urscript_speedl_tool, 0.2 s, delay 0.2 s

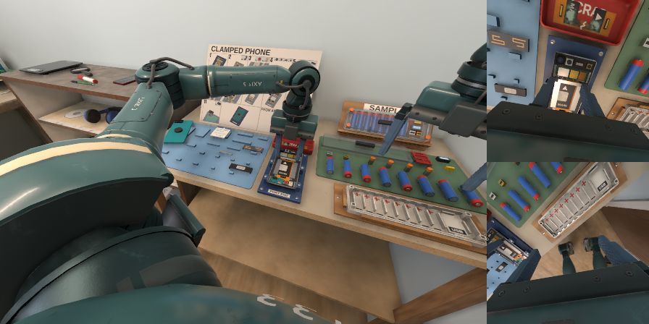R 309 209 244, 0 100 0, 67 0 -74, 110. L 129 332 433, 1 100 1, 94 0 -35, 48. Base. Head 48 40. Camera 384, 0 64 77, 100 0 0

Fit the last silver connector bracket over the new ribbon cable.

speedl(in_tool([0.000, 0.000, 0.000, 0.00, 0.00, 0.00]), a=5) # right
rq_move(0) # right
speedl(in_tool([-0.003, -0.234, -0.014, 0.00, -0.05, -0.05]), a=5) # left
rq_move(144) # left
set_base([0.000, 0.000, 0.00])
set_head([0.00, 0.00])
